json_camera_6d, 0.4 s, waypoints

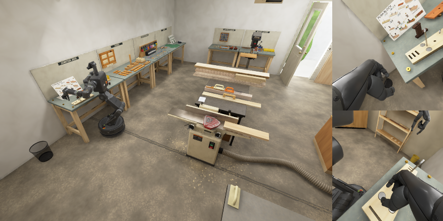R -1391 -309 2719, 25 80 54, -17 59 -79, 19, tips 14 24 124, 15 71 125, 7 44 74, -10 40 66, -21 39 59. L -1497 -164 2302, 1 80 60, 87 29 -40, 19, tips 15 -23 124, 15 -71 125, 6 -43 74, -10 -40 66, -22 -40 59. Base. Camera 2289, -1 -80 -59
{"right": {"position": [-1.391, -0.309, 2.719], "rotation": [0.953, -0.110, -0.281, -0.165, 0.589, -0.791], "gripper": 0.019, "thumb": [0.014, 0.024, 0.124], "index": [0.015, 0.071, 0.125], "middle": [0.007, 0.044, 0.074], "ring": [-0.010, 0.040, 0.066], "little": [-0.021, 0.039, 0.059]}, "left": {"position": [-1.497, -0.164, 2.302], "rotation": [0.491, -0.524, 0.696, 0.871, 0.287, -0.398], "gripper": 0.019, "thumb": [0.015, -0.023, 0.124], "index": [0.015, -0.071, 0.125], "middle": [0.006, -0.043, 0.074], "ring": [-0.010, -0.040, 0.066], "little": [-0.022, -0.040, 0.059]}, "base": [0.000, 0.000, 0.000]}

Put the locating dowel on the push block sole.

{"right": {"position": [-1.392, -0.416, 2.639], "rotation": [0.953, -0.112, -0.282, -0.165, 0.588, -0.792], "gripper": 0.018, "thumb": [0.015, 0.024, 0.124], "index": [0.015, 0.070, 0.125], "middle": [0.007, 0.043, 0.074], "ring": [-0.010, 0.040, 0.066], "little": [-0.021, 0.039, 0.059]}, "left": {"position": [-1.497, -0.164, 2.302], "rotation": [0.491, -0.524, 0.696, 0.871, 0.286, -0.399], "gripper": 0.020, "thumb": [0.016, -0.023, 0.124], "index": [0.015, -0.070, 0.125], "middle": [0.006, -0.043, 0.074], "ring": [-0.010, -0.040, 0.066], "little": [-0.022, -0.040, 0.059]}, "base": [0.000, 0.000, 0.000]}
